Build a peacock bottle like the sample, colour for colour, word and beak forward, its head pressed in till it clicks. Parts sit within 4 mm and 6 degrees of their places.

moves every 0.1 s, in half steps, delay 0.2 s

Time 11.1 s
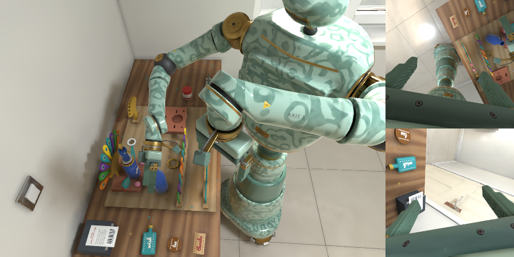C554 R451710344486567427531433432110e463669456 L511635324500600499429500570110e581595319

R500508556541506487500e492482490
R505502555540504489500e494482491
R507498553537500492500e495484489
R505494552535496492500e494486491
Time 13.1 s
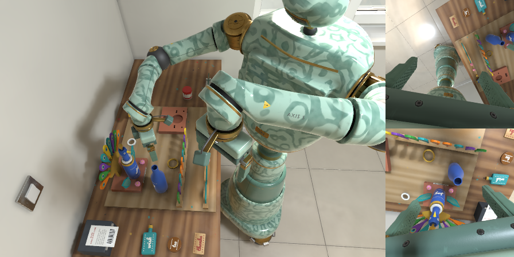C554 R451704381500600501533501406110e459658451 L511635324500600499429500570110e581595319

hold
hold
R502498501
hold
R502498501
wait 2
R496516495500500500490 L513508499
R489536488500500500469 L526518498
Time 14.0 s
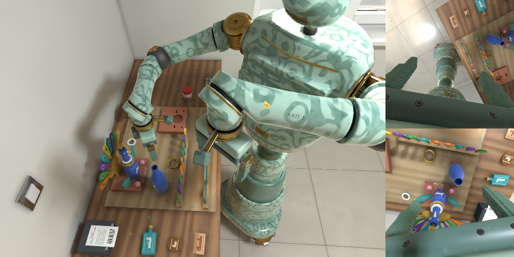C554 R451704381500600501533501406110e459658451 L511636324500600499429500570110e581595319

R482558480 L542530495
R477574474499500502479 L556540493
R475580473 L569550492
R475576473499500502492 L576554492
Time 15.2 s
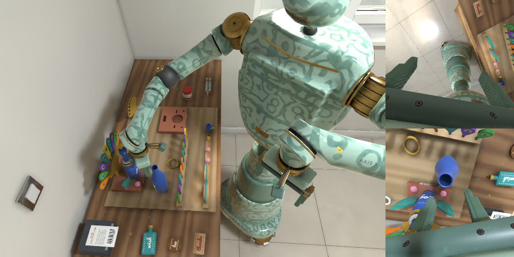C554 R443730372499600500534501406050e466671440 L553668320499600499429500571110e622612299

L578556493
L575556494
L569552492
L561544494
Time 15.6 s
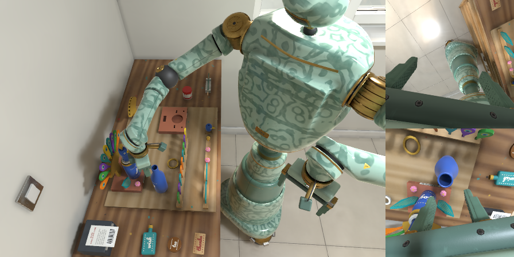C554 R443730372499600500534501406050e466671440 L570681319499600500429500571110e640622299

L547532496
L531522497
L516512499
hold
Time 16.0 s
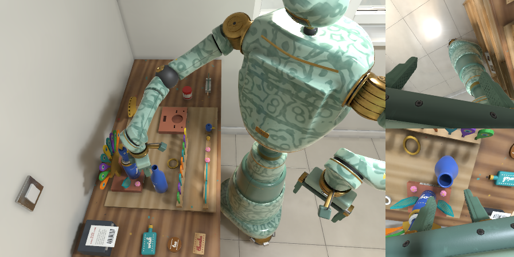C554 R443730372499600500534501406050e466671440 L580689317499600500429500571110e651629302

hold
hold
R513514506
R525532510502500501500
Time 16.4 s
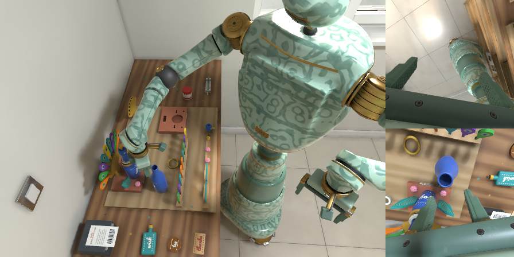C554 R443730372499600500534501406050e466671440 L581689317499600500429500571110e652629302

R531542512
R531540512
R520526509501500498500
R508510503501500498473
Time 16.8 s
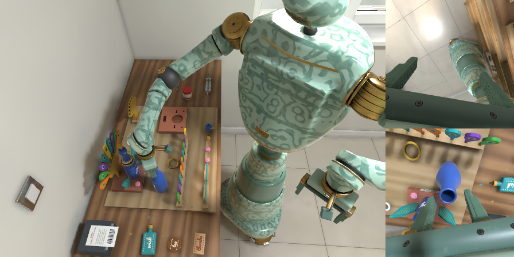C554 R450739374499600501534502406050e468676443 L581689317499600500429500571110e652629302

R503502500
hold
hold
R500494503500500500494
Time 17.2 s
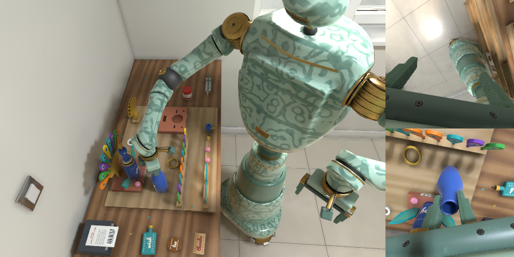C554 R450740374499600502534502406027e468676443 L581689317499600500429500571110e652629302

R500478503
R500458503500504500500
R504454522500524500500
R507462546499546502500
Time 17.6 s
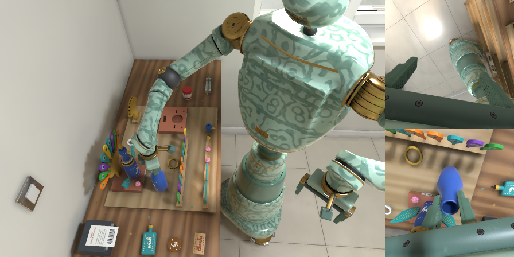C554 R450734375500600502530502405027e467675444 L581689317499600500429500571110e652629302

R511476561500562500500
R512490570501570498500
R511496571500572500500
R511496571500572500500
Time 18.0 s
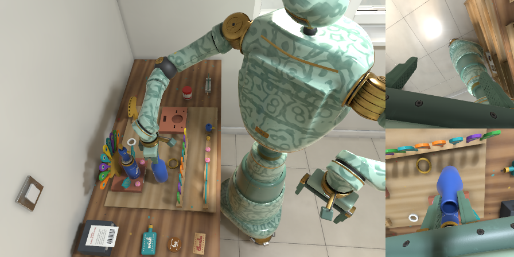C554 R452730387499600501489501401027e463671457 L581689317499600500429500571110e652629302

R511496571501574498500
R511496571501574498500
R511496571500574500500
R512496570500572500500
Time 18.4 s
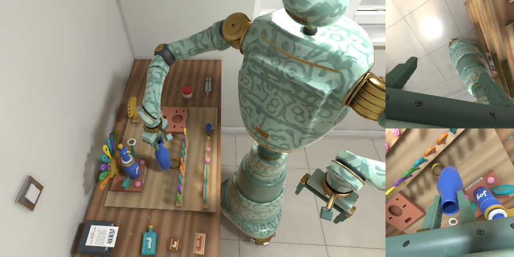C554 R454729402500600501438500421027e463667473 L581689317499600500429500571110e652629302

R512494570503572500500
R512494570503572500500
R512496570500572500500
R511496571500572500500
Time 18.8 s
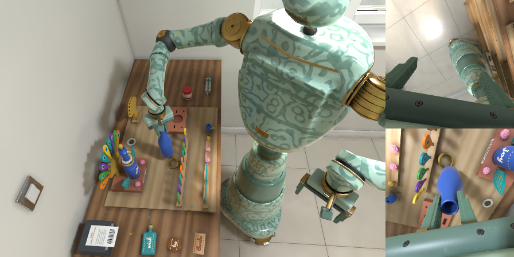C554 R457728418500600501406500466027e465660487 L581689317499600500429500571110e652629302

R511494571500572500500
R511494568500572500500
R511496568501572498500
R512496570501572498500
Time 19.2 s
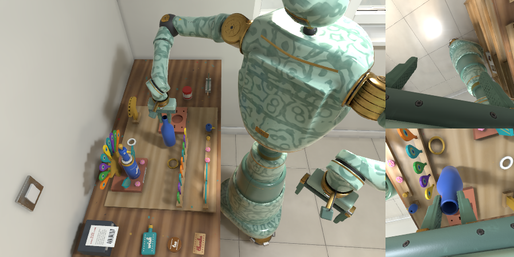C554 R459727433499600500402499521027e469650501 L581689317499600500429500571110e652629302

R512494570502572501500
R512494570502572501500
R511494568500572500500
R511496568501572498500
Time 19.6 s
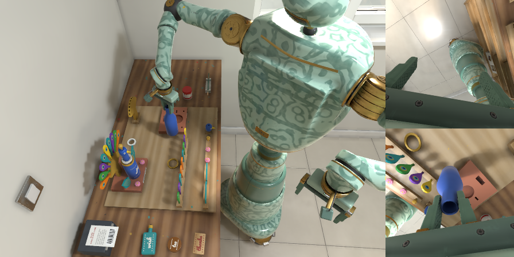C554 R462727449499600501428499570027e475638510 L581689317499600500429500571110e652629302

R509496570501572498500
R511496568502570501500
R512502562502564501500
R511510554501556498500
